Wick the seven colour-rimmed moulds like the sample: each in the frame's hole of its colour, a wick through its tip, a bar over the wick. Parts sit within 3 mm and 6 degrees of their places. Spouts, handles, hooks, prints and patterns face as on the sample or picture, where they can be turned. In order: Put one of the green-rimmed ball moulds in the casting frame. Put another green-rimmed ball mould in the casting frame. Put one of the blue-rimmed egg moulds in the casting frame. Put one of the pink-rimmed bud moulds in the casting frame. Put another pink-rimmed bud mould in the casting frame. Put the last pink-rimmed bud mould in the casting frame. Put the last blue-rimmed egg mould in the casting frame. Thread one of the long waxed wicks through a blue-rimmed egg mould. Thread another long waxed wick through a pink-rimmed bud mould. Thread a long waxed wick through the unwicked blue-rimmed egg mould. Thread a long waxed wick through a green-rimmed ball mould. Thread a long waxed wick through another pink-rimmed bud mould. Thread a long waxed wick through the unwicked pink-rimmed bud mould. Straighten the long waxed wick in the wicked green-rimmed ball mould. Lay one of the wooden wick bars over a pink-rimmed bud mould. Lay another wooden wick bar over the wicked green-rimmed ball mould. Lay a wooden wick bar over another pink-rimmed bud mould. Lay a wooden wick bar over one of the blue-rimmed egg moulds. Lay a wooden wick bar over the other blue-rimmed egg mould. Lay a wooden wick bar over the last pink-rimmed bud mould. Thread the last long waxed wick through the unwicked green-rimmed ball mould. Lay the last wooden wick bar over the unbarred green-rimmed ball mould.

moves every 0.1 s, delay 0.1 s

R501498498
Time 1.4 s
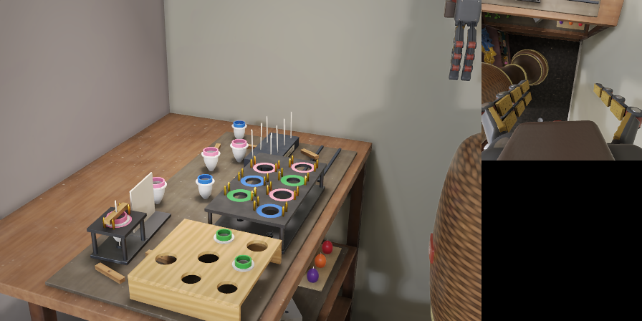C524 R630594586500600500524500597132e629453508

R496499497
R490499494
R478500489
R467500484
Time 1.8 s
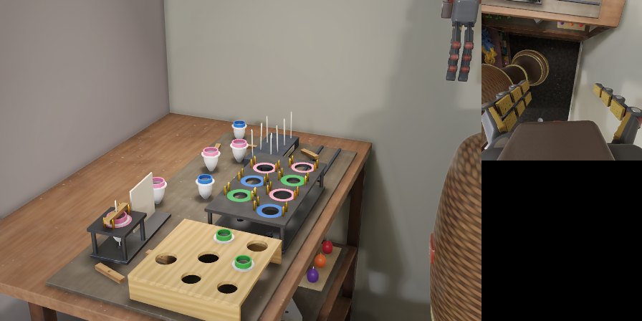C524 R627594585501600500524500597132e629453507

R457501479
R451501477
R447502476
R446502475
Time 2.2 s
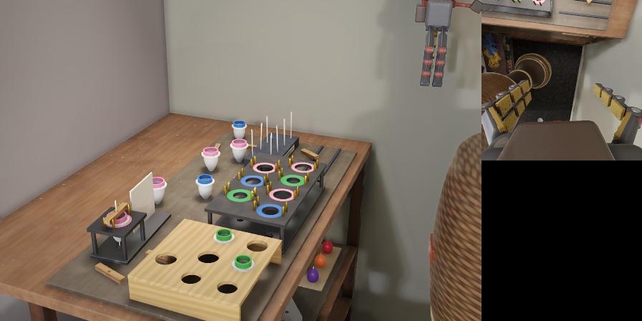C524 R609595576501600501525499597132e622452503

R447502474
R448502473
R449502471
R449502469
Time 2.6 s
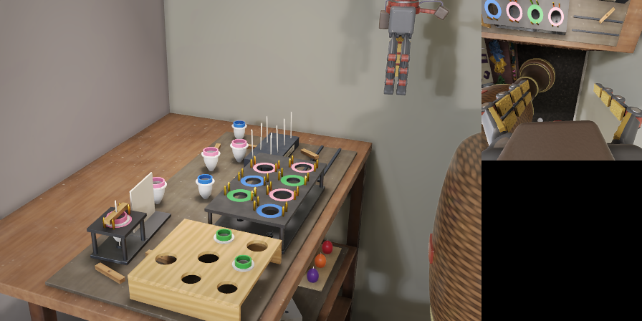C524 R587597566501600501525499597132e614451499

R450502467
R451502466
R453502464
R454502463
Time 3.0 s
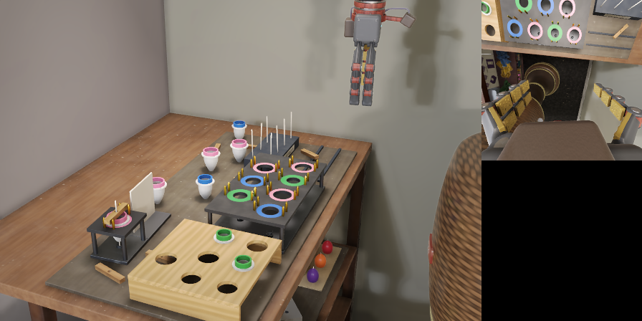C524 R567598553501600501525499597132e606451494

R455502461
R456502459
R458502457
R460502455
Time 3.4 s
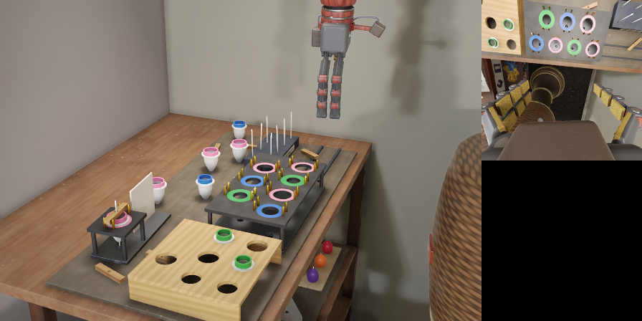C524 R548600537501600501525499597132e599451489

R461502454
R463502453
R464502453
R465502452
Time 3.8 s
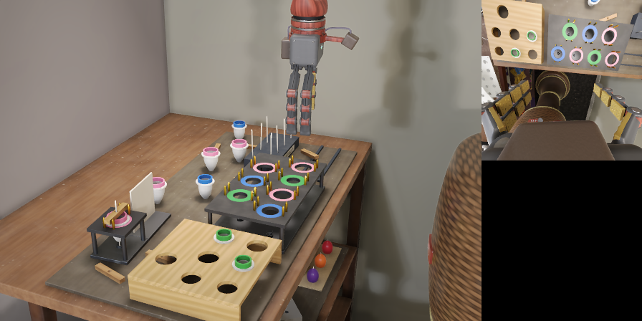C524 R532601518501600501525499597132e592452482

R466502451
R467502451
R469501454
R472501459
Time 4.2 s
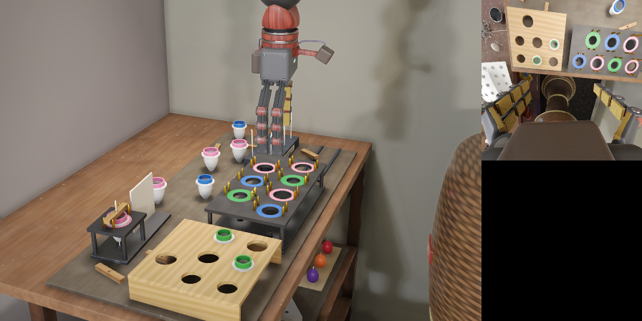C524 R518602498501600501525499597132e585454475

R479501469
R486500479
R493499489499501501500
R498499496
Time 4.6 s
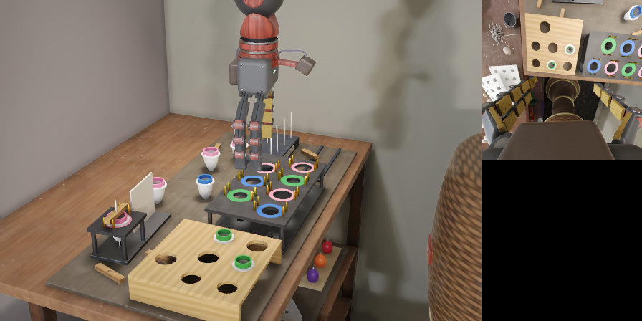C524 R510603486500600501524499597132e580455470

hold
hold
hold
hold
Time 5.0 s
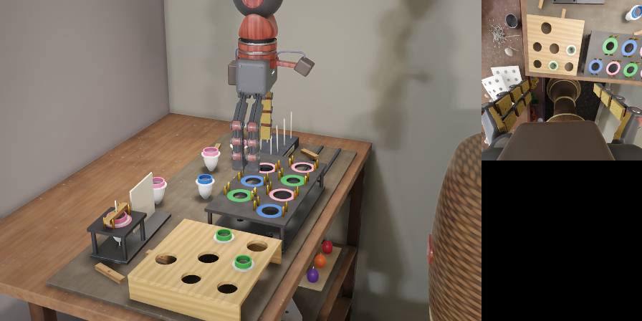C524 R510603486500600501525500597132e579455470

R502497501
hold
hold
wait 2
B501496499
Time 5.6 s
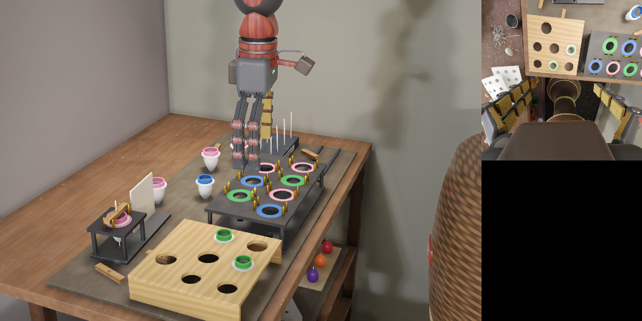C524 R510603486500600500525500597132e579455470

B504487495
B508473490
R502499506499500500500 B512460485
B515449481
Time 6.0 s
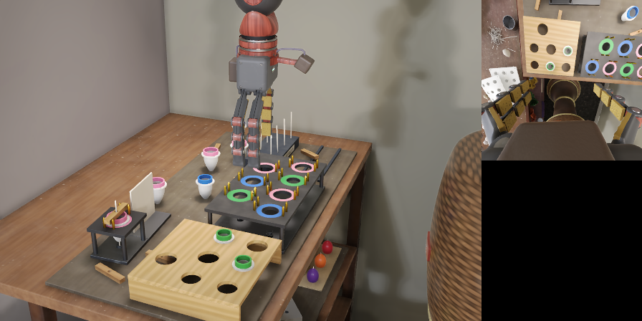C524 R510603491500600501526499596132e579455476

B517442477
B518438476
B519438476
B518440477
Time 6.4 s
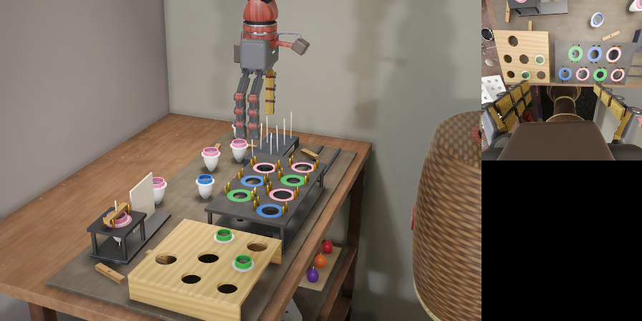C524 R512603525500600500532500595132e580455503

B516447479
B512456483
B509469488
B505482493
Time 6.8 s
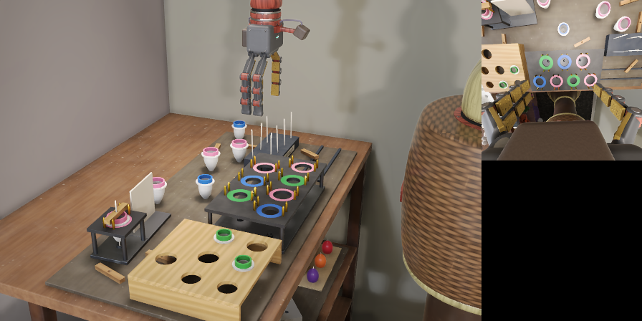C524 R516603555500600500538500593132e583455529

hold
hold
hold
hold
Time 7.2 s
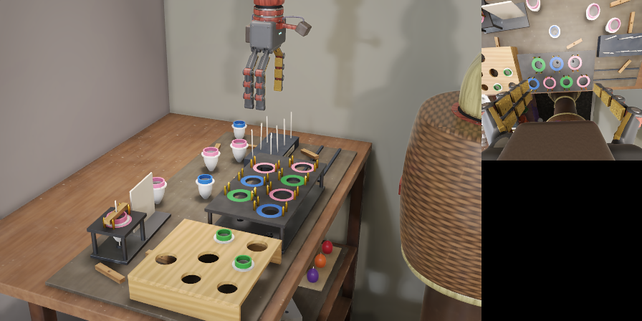C524 R517603560500600500539500592132e583455534

hold
hold
hold
hold
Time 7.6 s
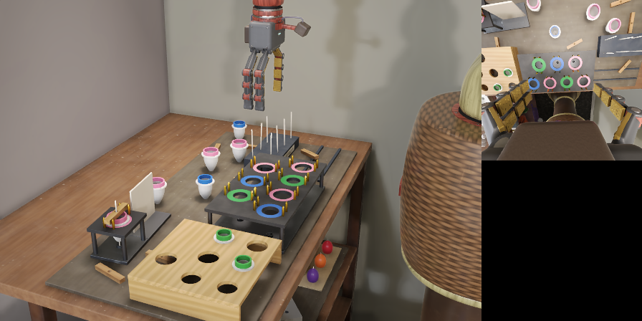C524 R517603560500600500539500592132e583455534

hold
hold
hold
hold
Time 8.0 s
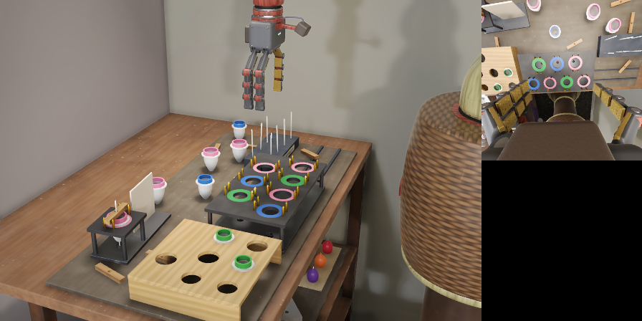C524 R517603560500600500539500592132e583455534

R499502496500500500460
R497506490500500500460
R493511481500500500460
R490514473
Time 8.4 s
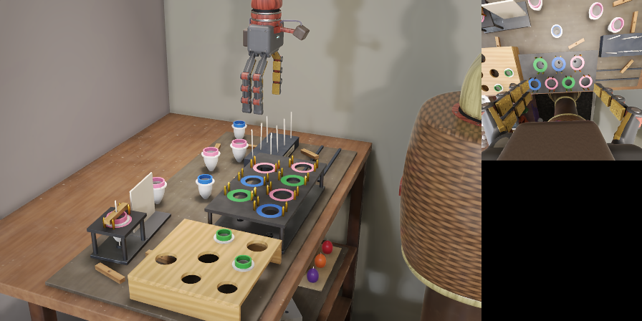C524 R516605557500600500539500592132e582456534

R486519465
R484523460500499501460
R483524458499499501460
R483524458499500501460
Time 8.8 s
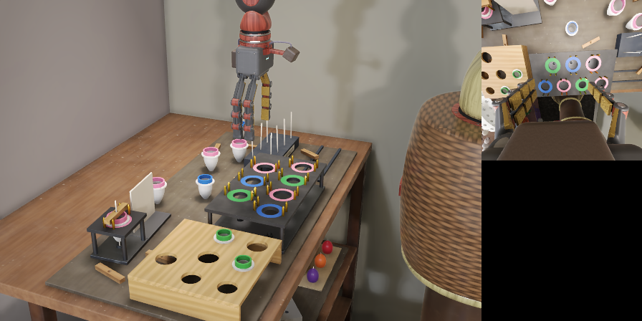C524 R510614542500600501538499592109e574460529

R483524458499500501460
R483524458499500501460
R483524458499499501460
R483524458
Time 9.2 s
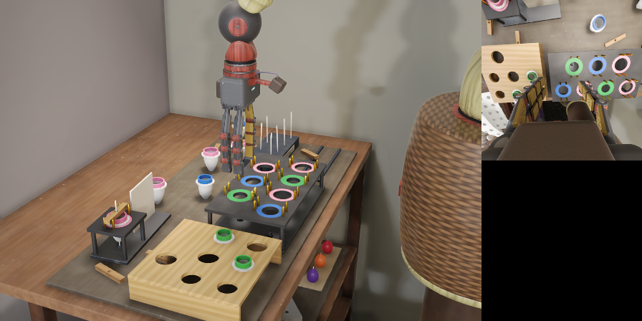C524 R502624525501600501539499592072e564467522

R483524458
R484524460
R486522466
R489520473
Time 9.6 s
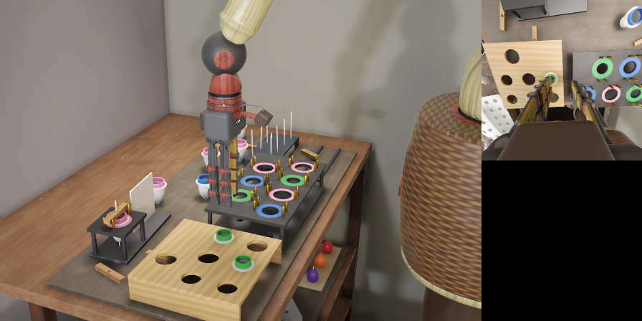C524 R495635508500600501538499593046e555476513

R493516484
R497513493
R500506499
hold
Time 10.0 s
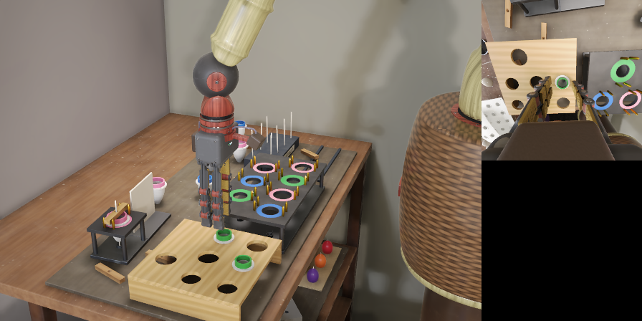C524 R493642502500600500538500593046e550483508

R502498500500500500500
hold
hold
hold
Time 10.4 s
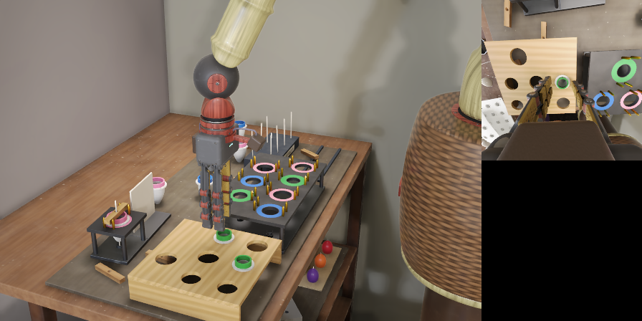C524 R493642501500600500538500593046e549483508

R501498501
hold
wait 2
R503502500
R505507500
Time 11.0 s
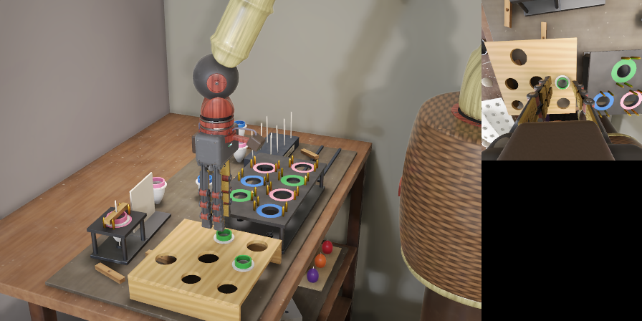C524 R493642502500600500538500593046e549483508

R507514500
R506516500
R504515500
R501509501
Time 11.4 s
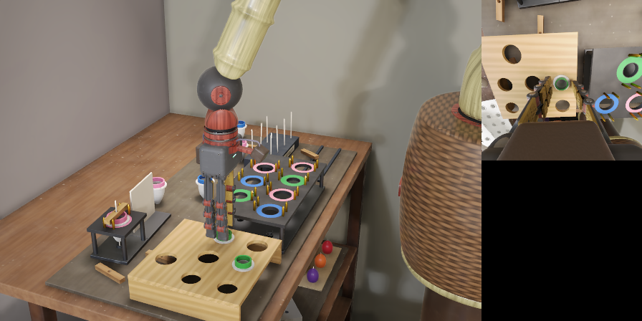C524 R495648501500600500538500593046e547487507

R501504501
R502500501
hold
hold
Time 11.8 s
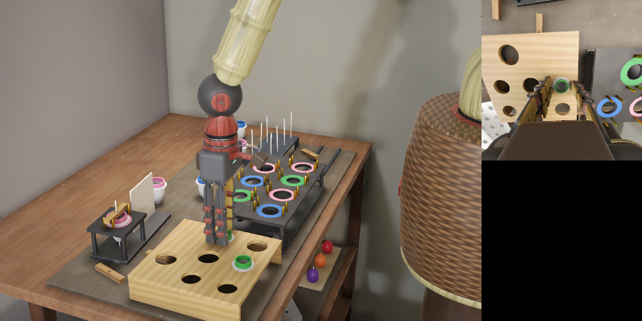C524 R495651501500600500538500593046e546489507

R501498500500500500480
hold
hold
hold
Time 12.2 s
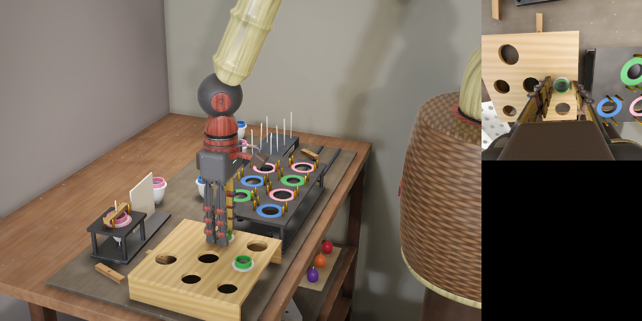C524 R495651501500600500538500593044e546489507

hold
hold
hold
hold
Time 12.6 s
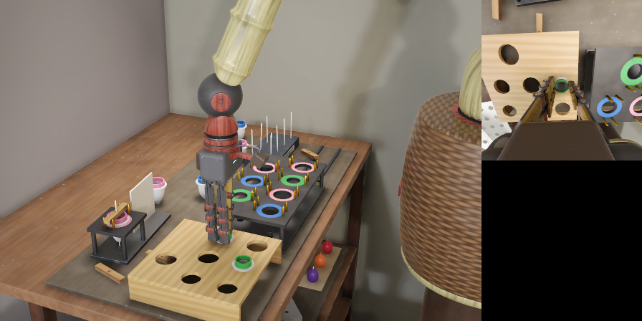C524 R495651501500600500538500593030e546489507

R501497501500500500493
R501491501500500500504
R502483501
R502472503
R503464507
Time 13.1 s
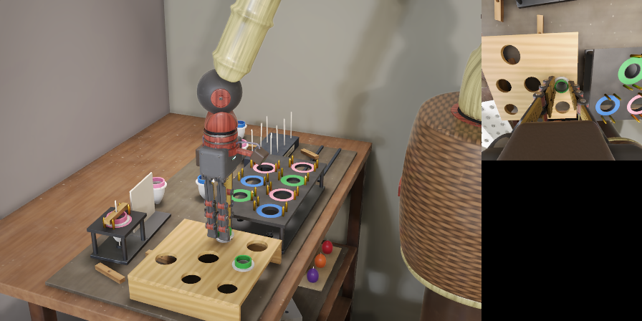C524 R494648501500600500538500593030e547487507

R505459519
R509462532
R511471544
R512481551500500500500
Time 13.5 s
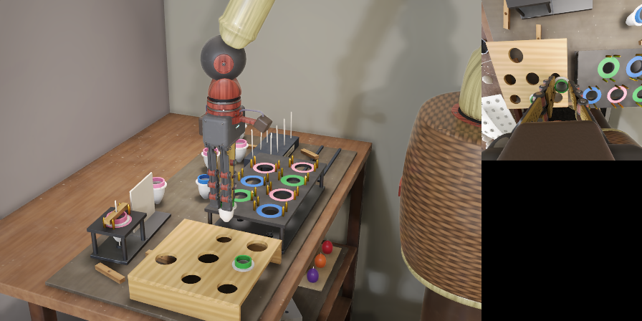C524 R496633508500600500538500593029e555476512

R513491554
R513497553
R511506544
R509514533
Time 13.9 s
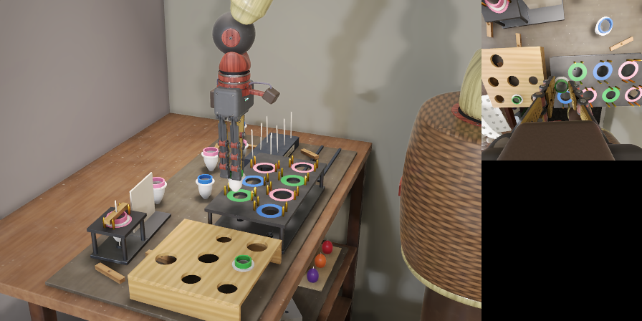C524 R500628530500600499538501593029e560472524

R506517519
R503515509
hold
R502502501
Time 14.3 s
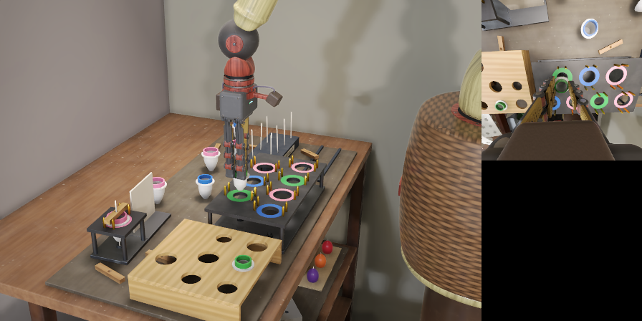C524 R502635539500600500538500593029e558476529

hold
hold
hold
hold
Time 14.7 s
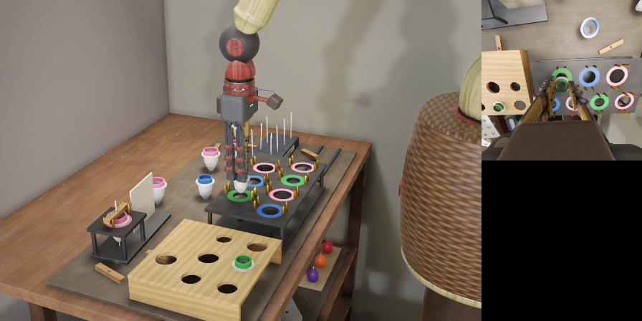C524 R503635539500600500538500593029e557476529

hold
R501505500
R501511501
R501517501
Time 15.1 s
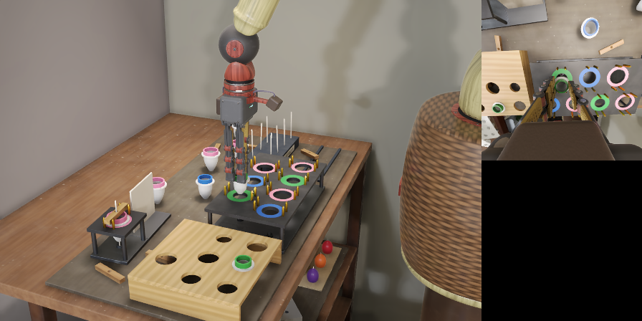C524 R502637539500600500538500593029e557477530

R500519502
R502518501
R502514500
R502506500
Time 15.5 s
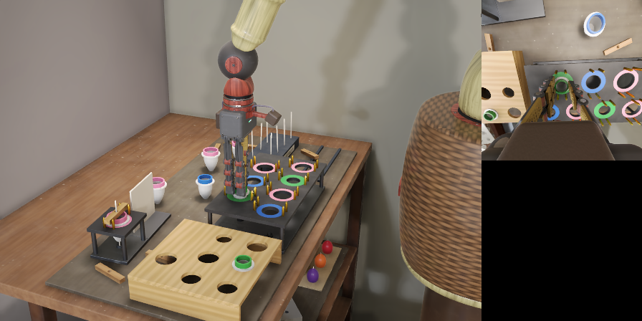C524 R502645539500600500538500593029e552482531

hold
hold
R501498501500500500510
hold
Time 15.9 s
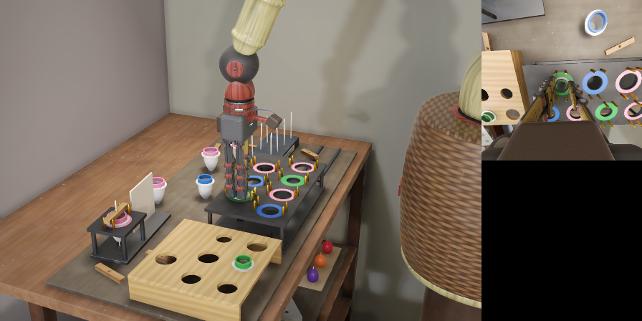C524 R502646539500600500538500593029e552484531

hold
hold
hold
hold
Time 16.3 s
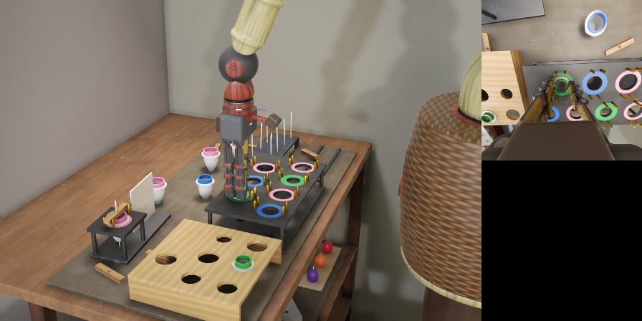C524 R502646539500600500538500593033e552484531

hold
hold
R501495500
R501488499
R501481493
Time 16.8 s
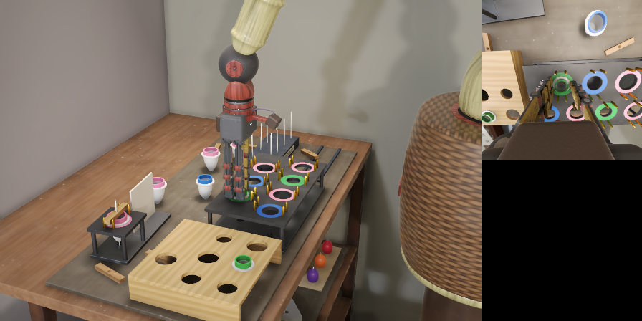C524 R502646539500600500538500593040e552484531

R502475483
R502478469
R501487455
R501496447
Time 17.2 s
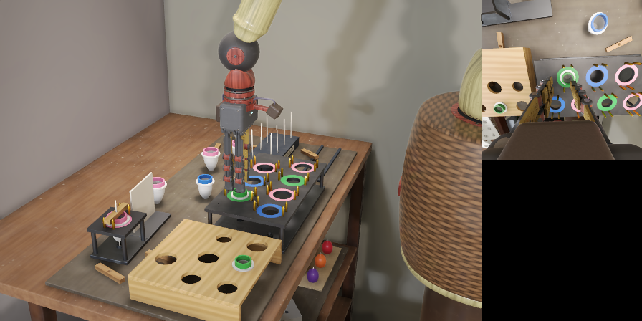C524 R502638533500600500538500593040e556477526

R501499444
R501499445
R502499445
R502499446
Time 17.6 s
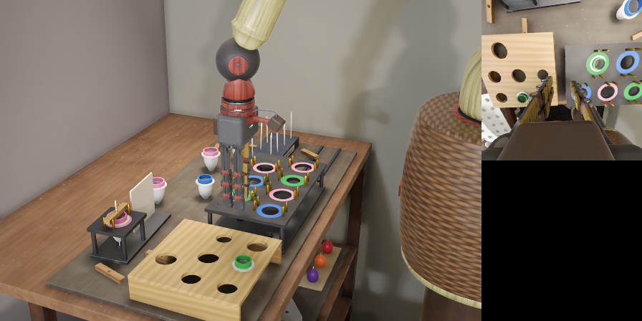C524 R502637510500600501538499593040e556477513

R502500445
R501501449
R501503455
R501506468
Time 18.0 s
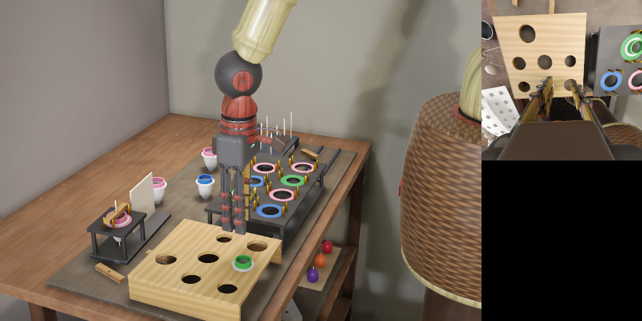C524 R503638488500600501538499593040e556478500

R501509482
R501507493
R501503498
hold
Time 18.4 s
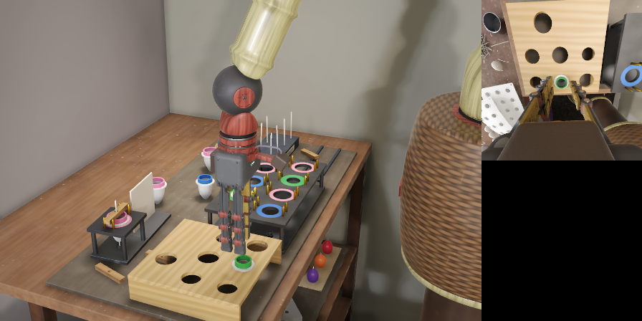C524 R503641478500600501538499593040e555481494

hold
hold
hold
hold
hold
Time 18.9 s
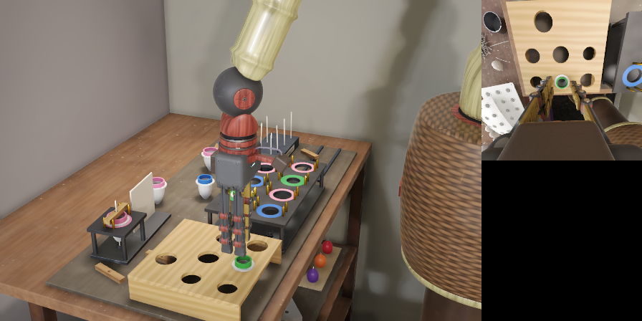C524 R503642478500600500538500593040e554481494

R503503500500500500506
R505508500
R506515499
R505517499
R504516500
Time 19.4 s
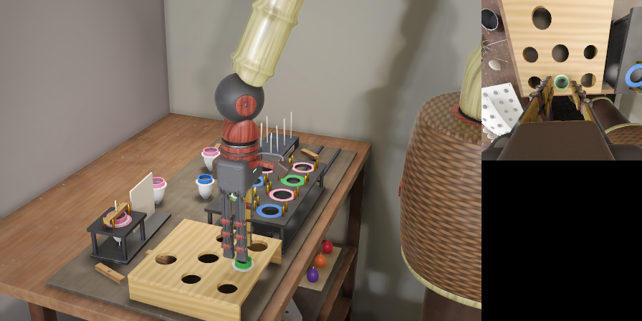C524 R504645478500600500538500593041e553483493

R502511500
hold
R502500501
hold
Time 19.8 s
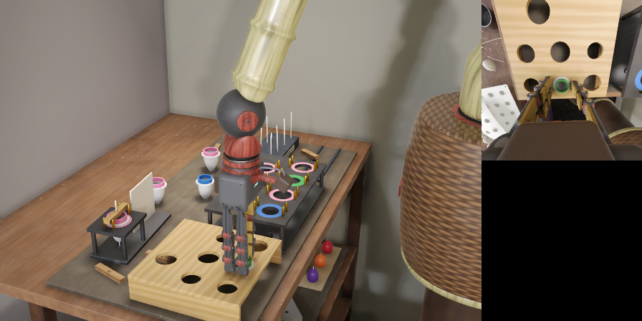C524 R504651478501600500538500593046e551487492

hold
R501498500500500500480
hold
hold
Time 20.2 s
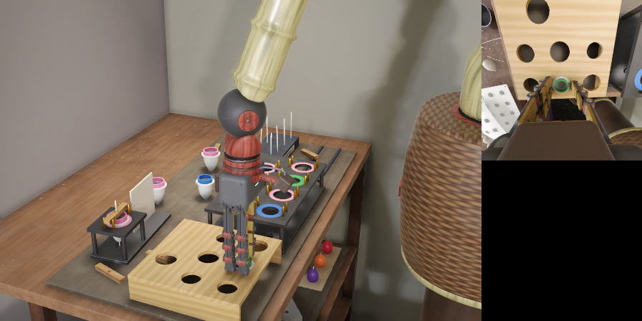C524 R505651478500600500538500593046e551487492

hold
hold
hold
hold
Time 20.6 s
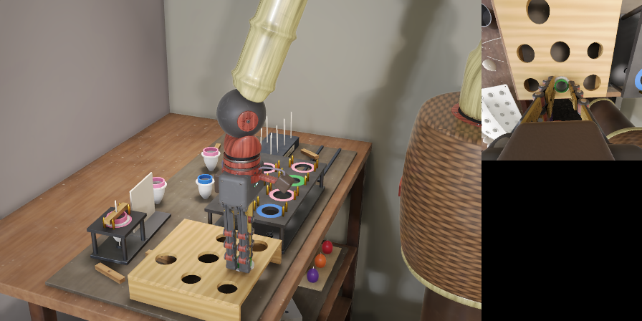C524 R505651478500600500538500593031e551487492

hold
R501497501500500501493
R501492501500500501504
R502484501
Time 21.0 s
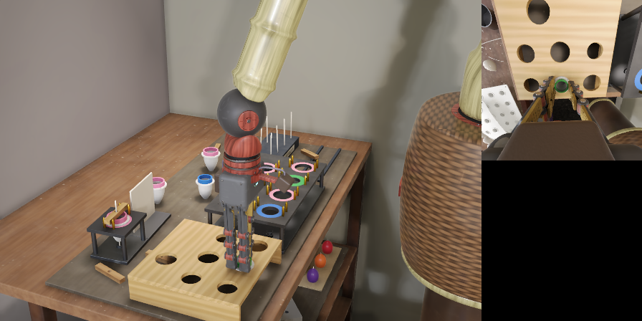C524 R504650478500600500538500593030e551487492

R503473504
R505465510
R510465524
R516471537500500499500
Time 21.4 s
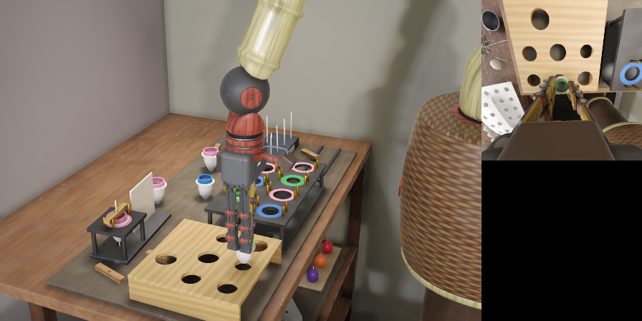C524 R505640480499600500538500593029e556480495

R520478547
R520483550
R520486551
R520489551
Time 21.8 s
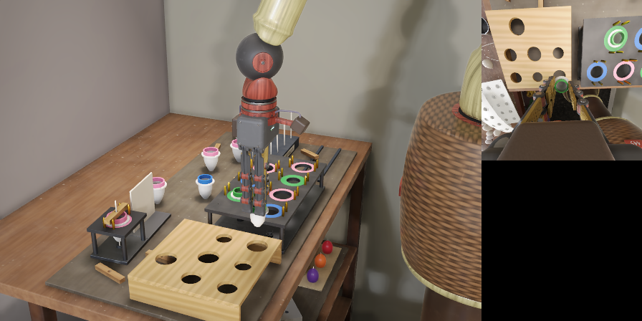C524 R512631499500600499538501593029e563471506

R520492551
R521494552
R521496553
R521498553
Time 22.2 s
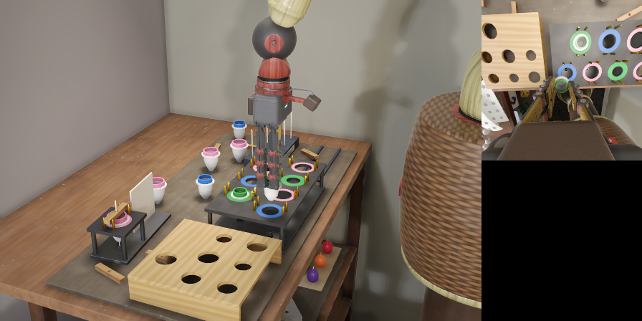C524 R520628520500600499538501593029e569466517

R521500553
R521500552
R521499552
R520500551
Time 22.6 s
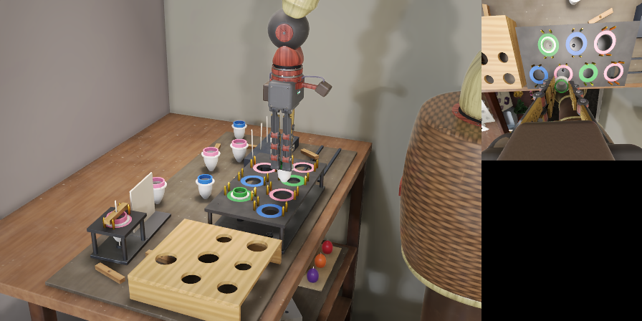C524 R528628541500600499538501593029e573465529

R517507543
R513514533
R508517519
R504515509
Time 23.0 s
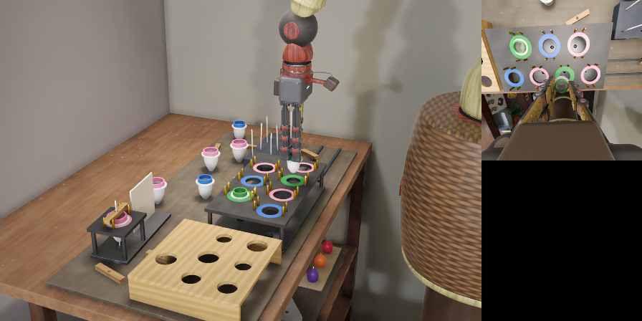C524 R533632557500600499538501593029e574467539

R501509502
R501502500
hold
hold
